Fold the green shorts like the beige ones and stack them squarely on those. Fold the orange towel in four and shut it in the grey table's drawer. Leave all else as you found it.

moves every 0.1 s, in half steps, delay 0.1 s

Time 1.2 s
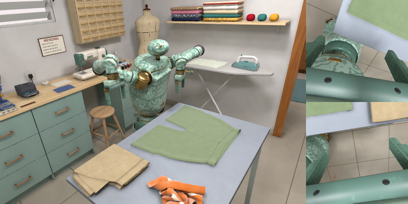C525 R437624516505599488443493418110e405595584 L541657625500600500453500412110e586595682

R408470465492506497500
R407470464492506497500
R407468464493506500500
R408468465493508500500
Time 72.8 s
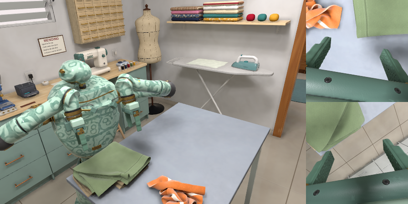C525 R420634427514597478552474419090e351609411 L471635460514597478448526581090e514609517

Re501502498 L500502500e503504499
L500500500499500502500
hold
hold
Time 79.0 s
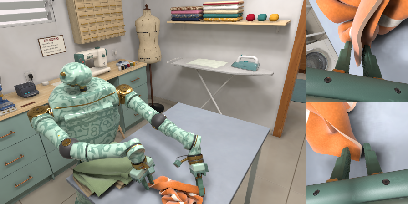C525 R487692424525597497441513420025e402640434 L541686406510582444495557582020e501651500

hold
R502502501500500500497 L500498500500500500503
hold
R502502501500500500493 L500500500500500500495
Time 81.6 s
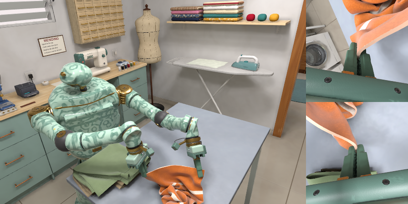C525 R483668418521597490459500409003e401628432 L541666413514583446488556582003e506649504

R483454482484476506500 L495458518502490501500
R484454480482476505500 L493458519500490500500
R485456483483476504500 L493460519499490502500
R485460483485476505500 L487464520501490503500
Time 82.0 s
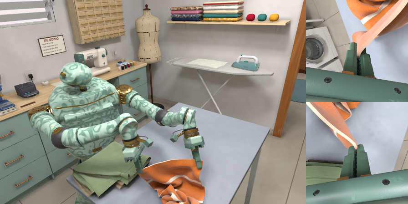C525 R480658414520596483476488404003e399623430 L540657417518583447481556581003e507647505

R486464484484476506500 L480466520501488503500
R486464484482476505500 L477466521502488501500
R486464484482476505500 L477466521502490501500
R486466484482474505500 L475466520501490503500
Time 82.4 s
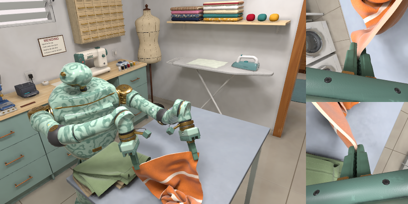C525 R477650410520595475494475403003e397619428 L536650421521583449474555579003e508646506

R488464485482474505500 L475466520501488503500
R486464484482476505500 L477466521501488503500
R486464484484476506500 L477466521502490501500
R487466487484474506500 L475466520502490501500
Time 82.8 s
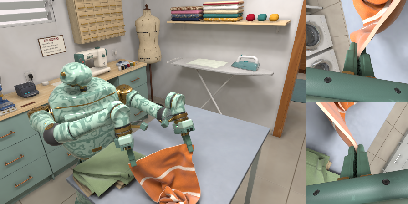C525 R474642406522591466515462409003e393616426 L531642426524584451466555576003e510643507

R488464485482474505500 L477466521502488504500
R486464484482476505500e482484491 L477466521502488504500
R486464484482476505500 L477464521501490503500
R487464487482474505500 L476464523501490503500e517460518
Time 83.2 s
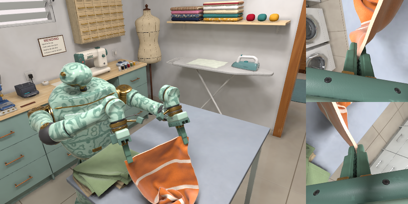C525 R472635403525588459533453419003e390613424 L526635430527584454459554574003e511638508

R487466487485476505500 L477468521501490503500e521452523
R493478493491486503500 L487480513e514468516
R498492496
hold
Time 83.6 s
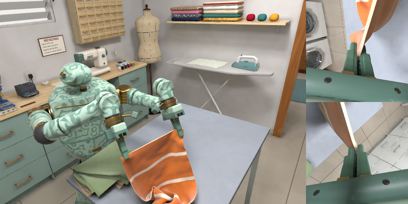C525 R470629400528585455546447428003e388612423 L522629433529585455455553572003e514632511

L499500502500498500500
L498498503
hold
hold
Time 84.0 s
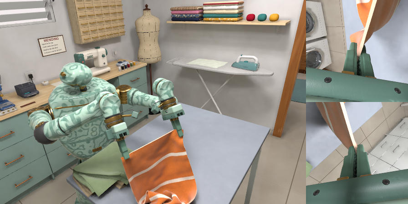C525 R470629400528585455545447428003e388612423 L522629433529585456455553572003e514632511

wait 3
L499498502
hold
hold
R497496501 L499494502
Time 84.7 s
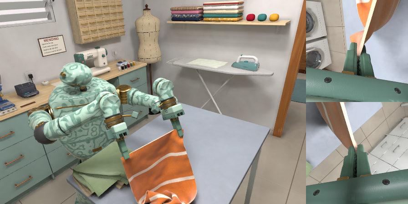C525 R470629400528585455545447428003e388612423 L522630433529585456455553572003e514632511

R496488502e496490502 L498488503e502482511
R498476503498498499500e496478507 L498478503e503464518
R497466505e497470512 L498466506497500501500e500454519
R497462505e499464516 L497458505e494450517
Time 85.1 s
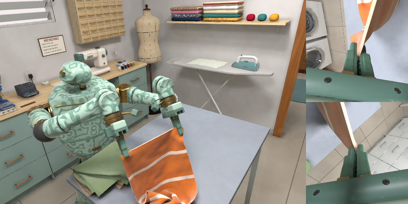C525 R470626400529585455546447429003e388609424 L522626433529585456455553572003e514628513

R499454502e499456521 L498454503e490442515
R499446502e501450524 L499446502e488438511
R498444503e504450524 L501442503e487438509
R499446502e502454523 L499446502e487442509
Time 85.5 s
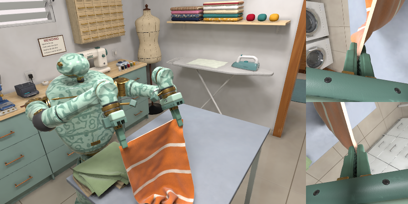C525 R469615401529585455546447429003e388600428 L522616434529585455455553572003e512615516

R498452499e501456520 L499454502e487448509
R499454502e501456520 L499452502e488448507
R499460502e501462517 L499458502e490456505
R497466501e500466514 L499466502e490464505
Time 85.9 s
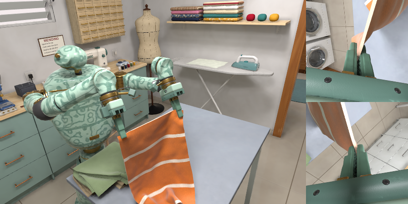C525 R469604401529585455546447429003e388588434 L522604434529585455455553572003e509601517

R500460500e503460518 L500460500e490456505
R499462502e503464518 L499462502e490458505
R499462502e503462518 L500460504e490458505
R498458499e503458518 L499458502e488454504
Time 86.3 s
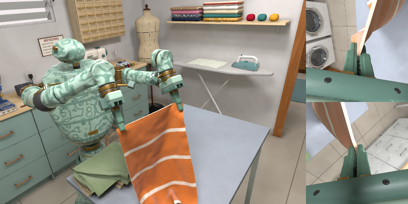C525 R470596401529585455546447429003e389580438 L522597434529585455455553572003e507592518

R497454501e503454521 L500454500e488450504
R499452502e505452522 L500450500e487448501
R500458500e504458519 L499458502e489456502
R500458500e504458519 L499458502e489456502
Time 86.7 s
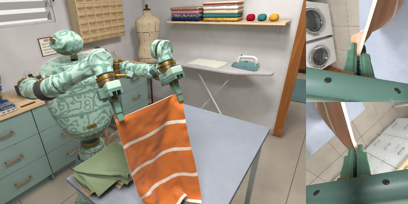C525 R469588401529585455546447429003e390572441 L522588434529585455455553572003e505584519

R500456500e504456519 L500456500e489452502
R497458501e504456519 L499456502e489452502
R497456501e506454520 L499454502e489452502
R500454500e508452521 L502454501e489452502
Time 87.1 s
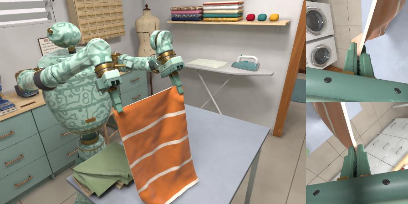C525 R469579401529585455546447429003e391563446 L522579434529585455455553572003e502574519

R500454500500500500500e507450523 L502454501e490450501
R499458502e508454521 L499456502e490454501
R497464501e506462516 L499462502e490460501
R500468500e506464516 L500466500e491464499
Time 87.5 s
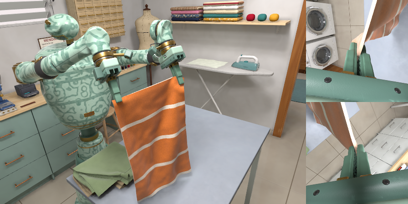C525 R470570401529585455546447429003e392553450 L522570434529585455455553572003e500564519

R500470500e507466514 L500470500e491466499
R498476499e503472509 L499478502e493472500
R499486502 L499486502500500500500
hold
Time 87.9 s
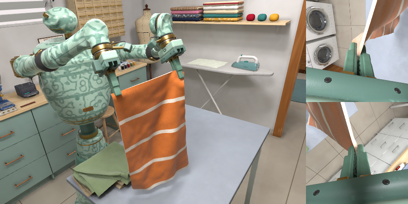C525 R470565400529585455546447429003e393546453 L522565433529585455455553572003e499557519

R498498499
hold
R499496502
hold
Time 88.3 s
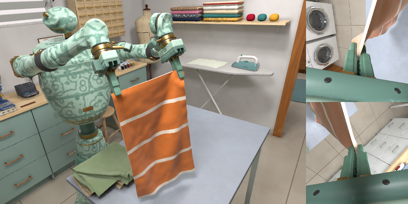C525 R470565400529585455546447429003e393546453 L522565433529585455455553572003e498557519

hold
hold
hold
hold
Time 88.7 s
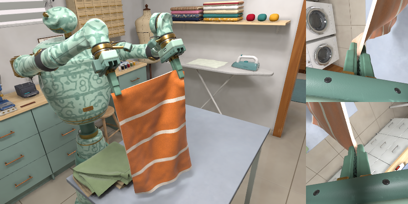C525 R470564400529585455546447429003e393546453 L522565433529585455455553572003e498556519

hold
hold
hold
hold
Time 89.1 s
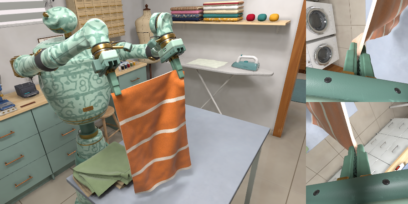C525 R470564400529585455546447429003e393546453 L522565433529585455455553572003e498556519

hold
hold
hold
hold
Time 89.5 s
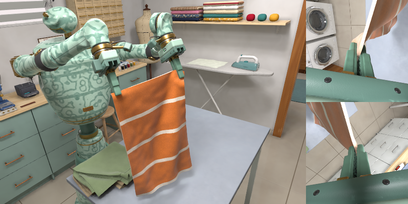C525 R470564400529585455546447429003e393546453 L522565433529585455455553572003e498556519

hold
hold
hold
hold
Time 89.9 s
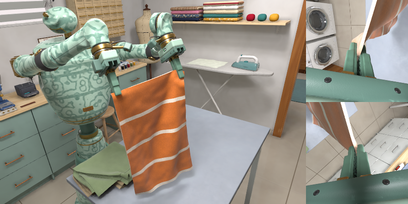C525 R470564400529585455546447429003e393546453 L522565433529585455455553572003e498556519

hold
hold
hold
hold
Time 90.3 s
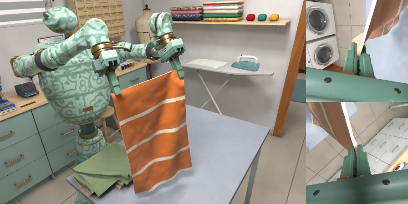C525 R470564400529585455546447429003e393546453 L522565433529585455455553572003e498556519

hold
hold
hold
hold
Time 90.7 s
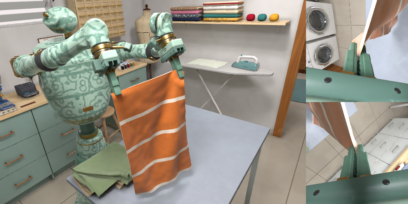C525 R470564400529585455546447429003e393546453 L522565433529585455455553572003e498556519

hold
hold
hold
hold
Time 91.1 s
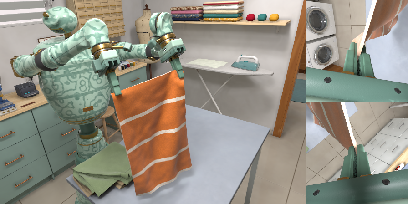C525 R470564400529585455546447429003e393546453 L522565433529585455455553572003e498556519

B500501500
B498504503
B495510508
B493516513
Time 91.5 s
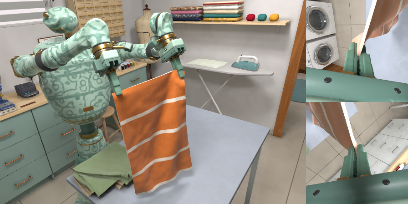C525 R472565402530585456546447429003e395546455 L524565436529585456454553571003e500556522

R502496508499500502500 B490522518
B487527522
B484531525
B482535529
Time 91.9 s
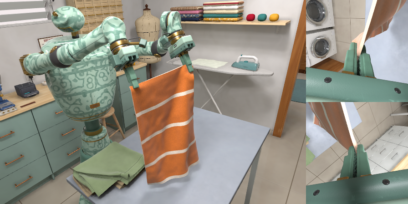C525 R487565419532585458551447432003e407545467 L537565456532585458450553568003e507556540

B481538532
B480541533
B479542534
B478542534
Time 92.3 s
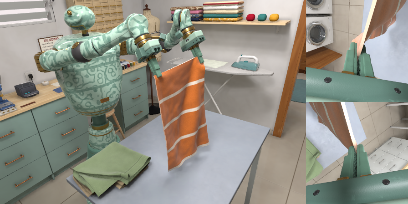C525 R506564443535585460556447437003e420545481 L552565484535585461444553564003e514556562

R497498501 B479542534
B480540533
B481537531
B483534528
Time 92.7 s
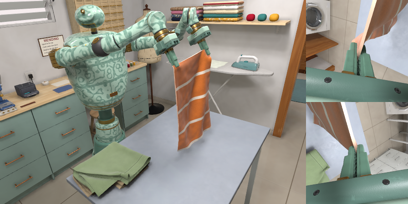C525 R525564474539585464563447443003e436545503 L567565519539585464438553558003e521556592

B486530524
B488525520
B490520516
B493514511
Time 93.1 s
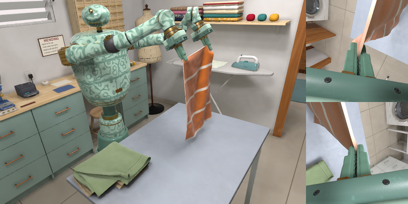C525 R536564495541585466566447447003e446545520 L575565543541585467434553553003e525556615

B496507506
hold
hold
hold
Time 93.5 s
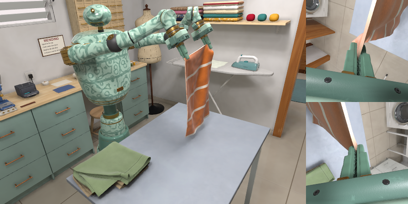C525 R538564500542585467567447448003e448545525 L576565548542585468433553553003e525556622

hold
hold
hold
hold
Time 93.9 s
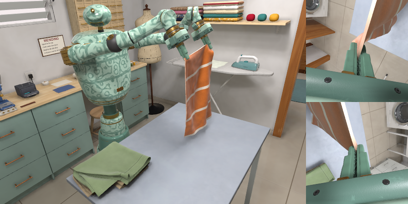C525 R538564500542585467567447448003e448545525 L576565549542585468433553552003e525556622

hold
hold
hold
hold
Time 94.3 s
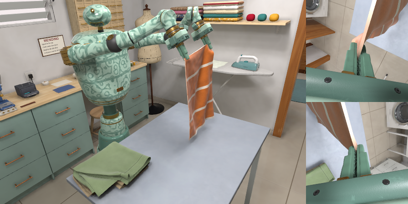C525 R538564500542585467567447448003e448545525 L576565549542585468433553553003e525556622

hold
hold
hold
hold
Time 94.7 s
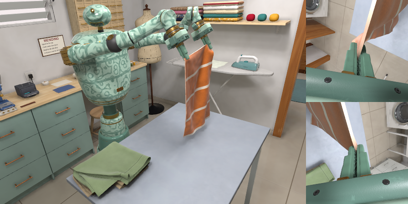C525 R538564500542585467567447448003e448545525 L576565549542585468433553553003e525556622

hold
hold
hold
hold
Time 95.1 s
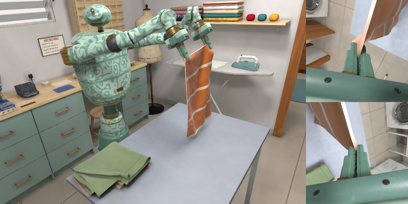C525 R538564500542585467567447448003e448545525 L576565549542585468433553553003e525556622

hold
hold
hold
hold
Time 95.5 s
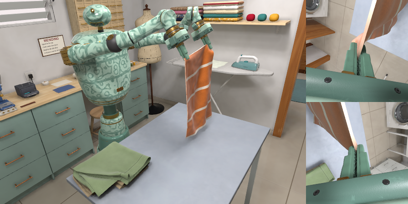C525 R538564500542585467567447448003e448545525 L576565549542585468433553553003e525556622

hold
hold
hold
hold
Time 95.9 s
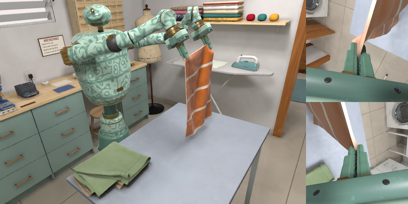C525 R538564500542585467567447448003e448545525 L576565549542585468433553553003e525556622

hold
hold
hold
hold
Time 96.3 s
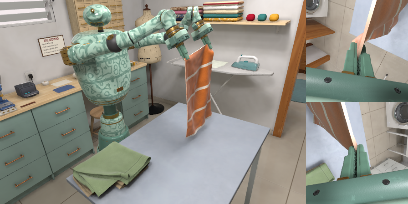C525 R538564500542585467567447448003e448545525 L576565549542585468433553553003e525556622

hold
hold
hold
hold
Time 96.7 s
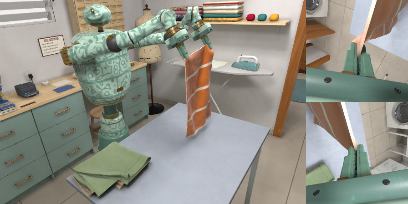C525 R538564500542585467567447448003e448545525 L576565549542585468433553553003e525556622

hold
hold
hold
hold
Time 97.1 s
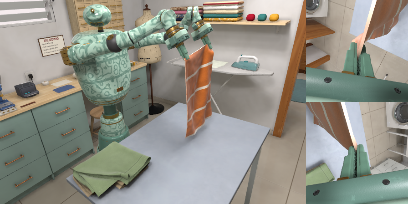C525 R538564500542585467567447448003e448545525 L576565549542585468433553553003e525556622

hold
R476498508 L476498508
R453496515 L451498516
R435496516502500501500 L438498519501500503500
R429496518 L431498522502500504500
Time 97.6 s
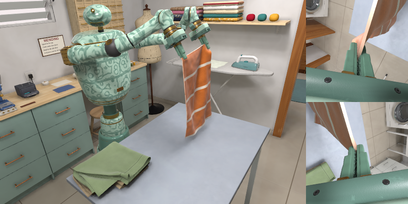C525 R534564502542584467567446449003e446551516 L572564550543584467434554552003e526558625

R427498522502500504500 L429498526502500504500
R428498523 L429498526502500504500
R428496523e460494448 L430498524
R426496524502502504500e450468444 L430498524502500504500
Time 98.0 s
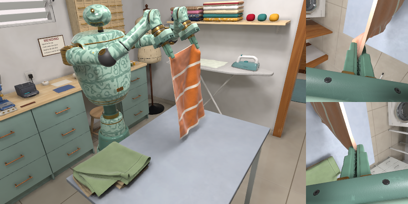C525 R519564506542585468567447448003e440559504 L557564555542585468433552553003e528558633

R426498524 L429498526501500506500
R426498524503500507500 L427496525
R427498525 L428498527502500504500
R426500526 L428500527
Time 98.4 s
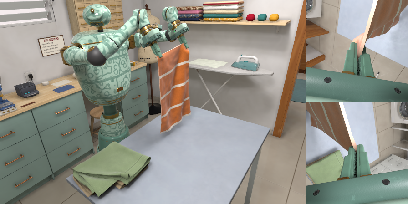C525 R504564511541586468567448447003e429553494 L542564560540586468433551553003e528554639

R425502528502500504500 L427502529502500504500
R425502528 L425502528
R425502528502500504500e456470479 L425500528502500504500
R425502528504500505500e459472483 L427500529
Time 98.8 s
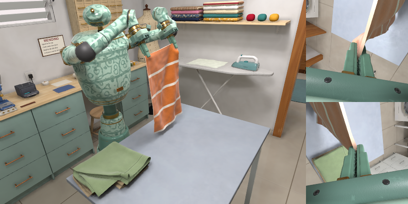C525 R488564516540586469568450447003e419546487 L527564566539587469432550554003e528548645

R425502528e459472486 L427502529502498504500
R425502528502500504500e460470489 L425502528503500507500
R441510522e472484492 L444510521
R473526509 L476526508
